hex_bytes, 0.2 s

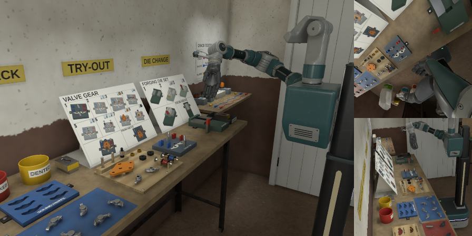R 124 196 1110, -33 32 -89, 7 95 32, 66, tips 15 6 124, 21 87 125, 4 87 125, -13 88 122, -27 89 109. Base. Camera 1317, 0 29 96, 100 0 0

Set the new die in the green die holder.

80980980D80D8037FC50780080080080080080080080080080080080080080080084695584E
